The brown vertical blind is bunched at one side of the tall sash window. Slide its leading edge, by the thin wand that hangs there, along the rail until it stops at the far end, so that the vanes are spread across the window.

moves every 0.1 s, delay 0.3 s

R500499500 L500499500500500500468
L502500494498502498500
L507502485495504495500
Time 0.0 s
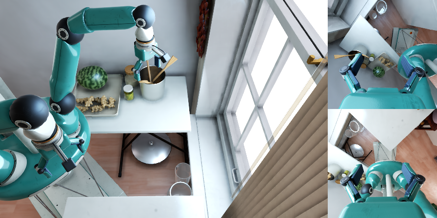C551 R431654324500600500430500428096e366627329 L486656420500600500430500428096e418618434

L512506474492507493500
L516510463490509491500
L519513456488508490500
L521513453486507489500
L522513453485507489500
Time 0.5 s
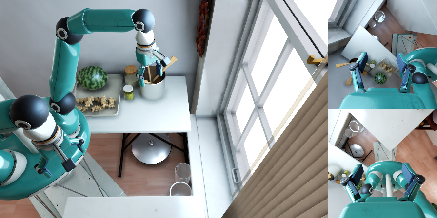C551 R431654323500600500430500428096e367627329 L490658411508599491425500434068e418618433

L523513452485506489500
L523514452486503489500
L523514452486502490500
L524513452485501490500
L525512453485499490500
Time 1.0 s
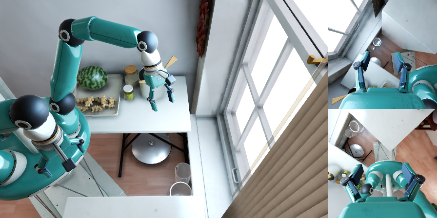C551 R431654324500600500430500428096e367627329 L502666385524591465417501444064e420619431

L526512454486497490500
L527512454487496490500
L528512454487495489500
L529512455487493489500
L529511458487491489500
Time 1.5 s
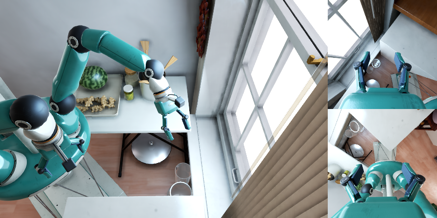C551 R431654323500600500430500428096e367627329 L516674359540573445418501443064e429622426

L530510460488489488500
L530509463490488488500
L530507467491487488500
L529504471492486488500
L528503476493485489500
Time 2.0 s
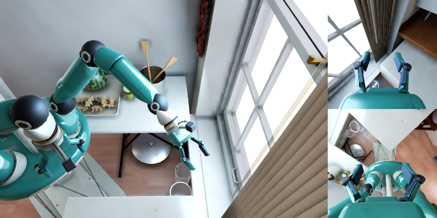C551 R431654323500600500430500428096e366627329 L531680338559552439427503432064e441629414

L526502480493485489500
L525502483494485489500
L524501487494485489500
L523500490494485489500
R499498501 L521499492494485489500
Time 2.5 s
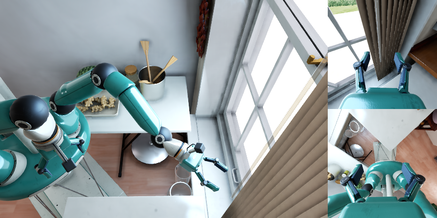C551 R431654323500600500430500428096e366627329 L548684322584527453450505414064e450640398

L520498495494485489500
L516498497494487491500
L510498499495490493500
L505498500497494495500
R499499501
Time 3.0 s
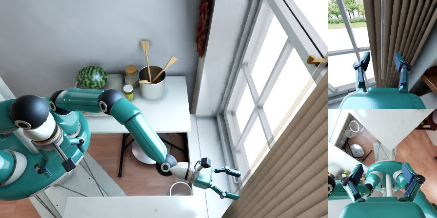C551 R431654323500600500430500428096e366627329 L560685318597506476476503403064e456656382

L500498501
hold
hold
hold
hold
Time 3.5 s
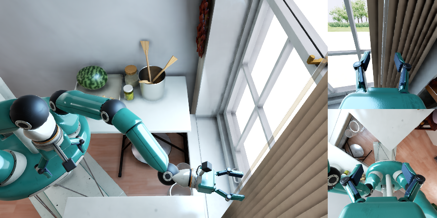C551 R431654324500600500430500428096e366627329 L562685317599500483483500401064e457663376

L500497501
hold
hold
L499498500500499500460
L499498500500499500460
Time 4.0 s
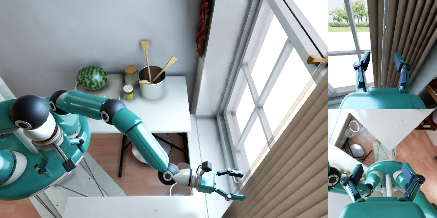C551 R431654323500600500430500428096e366627329 L562685318599500483483500401064e457663376

L499498500500500500460
L499498501500500500460
L500498501500500500460
L500499500500500500467
hold
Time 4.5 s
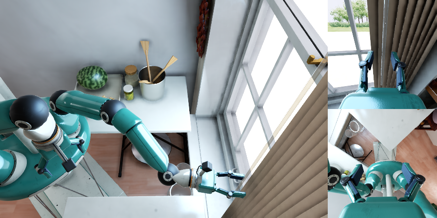C551 R431654323500600500430500428096e366627329 L562684317599500484484500401046e457663376

hold
L499499501
hold
hold
L499499509
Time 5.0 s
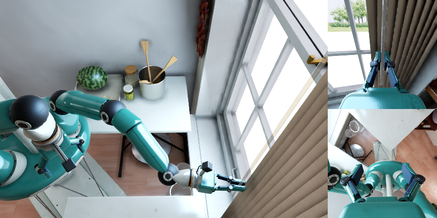C551 R431654323500600500430500428096e366627329 L563684317599500484484500401006e457664376

L499499519
L499499531500499500500
L499499540500498500500
L499499548500497500500
L499499553500496500500
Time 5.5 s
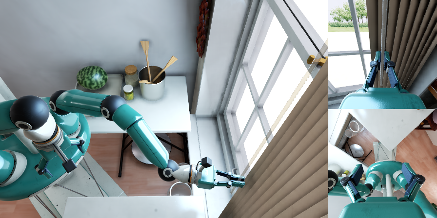C551 R431654323500600500430500428096e366627329 L562684321599500484484500401006e457661379

L499499556500496501500
L499499556500496501500
L500499556500496501500
L500499556500496500500
L500499557500496500500
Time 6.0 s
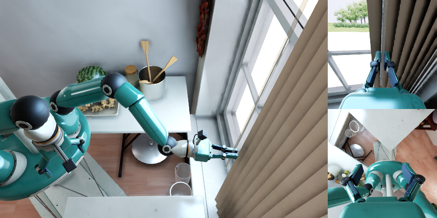C551 R431654323500600500430500428096e367627329 L562684349599500487487500401006e457649396

L500499557500496500500
L500499557500496500500
L500499556500496500500
L500499556500496500500
L500499557500496501500
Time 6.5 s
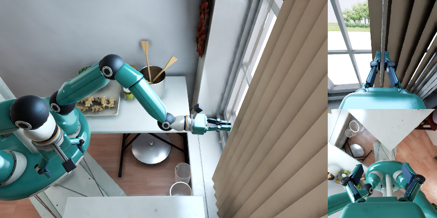C551 R431654323500600500430500428096e367627329 L562684379600500492492500400006e455642412

L500499557500496501500
L500499556500496500500
L500499556
L500499556500497500500
L500499556500496500500
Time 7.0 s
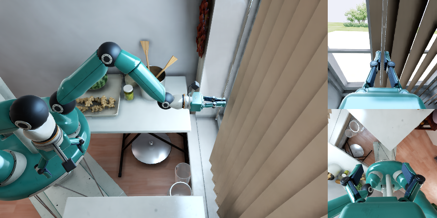C551 R431654323500600500430500428096e366627329 L561684408600500497497500400006e451638426

L500499556500496500500
L500499556500496500500
L500499556500496500500
L500499556500497500500
L501499555500497500500
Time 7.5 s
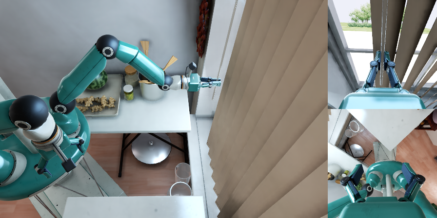C551 R431654323500600500430500428096e366627329 L561684435600500501501500400006e448638437

L501499555500496500500
L501499554500496500500
L501499549500497500500
L501499542500497500500
L501499533
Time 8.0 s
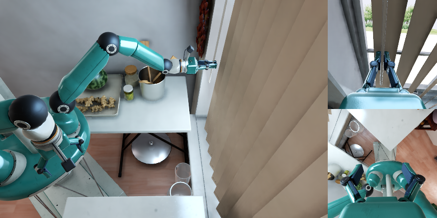C551 R431654323500600500430500428096e366627329 L561684468600500506506500400006e447642447

L501499526
L501499521
L501499517
L501499514
L501499511
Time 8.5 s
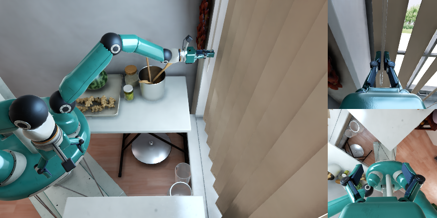C551 R431654323500600500430500428096e366627329 L561684485600500509509500400006e447647454

L501499508
hold
hold
hold
L501499505500498499540
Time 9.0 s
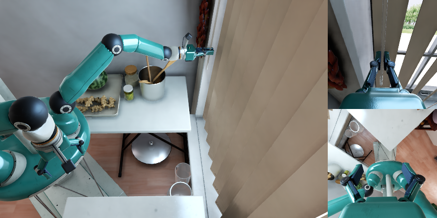C551 R431654323500600500430500428096e366627329 L560684490600500508508500400006e447649456

L500499503500498499540
L493499501500499500540
L485499499500500500540
L474498495500500499540
L465498493500500500540
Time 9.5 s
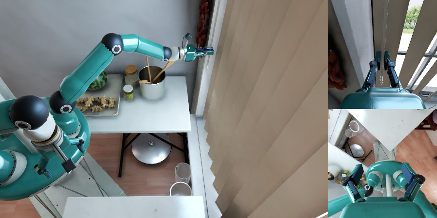C551 R431654323500600500430500428096e366627329 L560684490600500509509500400008e447649456

L460499491500500500540
L459499489500500500540
L464499489
L473499491
L486499495
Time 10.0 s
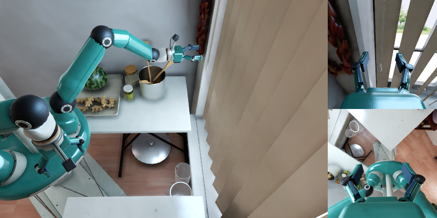C551 R431654324500600500430500428096e367627329 L543684487599500510510500401077e439639454

L496499498
hold
hold
hold
hold
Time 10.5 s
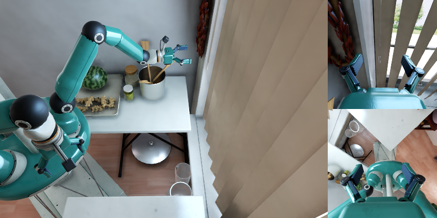C551 R431654324500600500430500428096e366627329 L533684484599500510510500401096e433633452

hold
hold
hold
hold
hold
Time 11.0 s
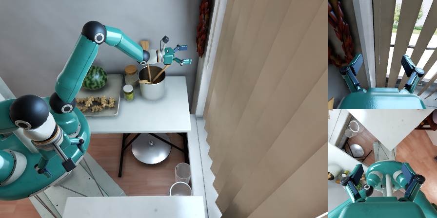C551 R431654324500600500430500428096e366627329 L533684484600500510510500400096e433633452

hold
hold
hold
hold
hold
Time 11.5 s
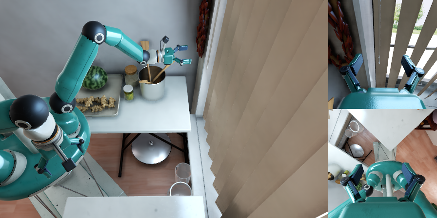C551 R431654324500600500430500428096e366627329 L533684484600500510510500400096e433633452

done
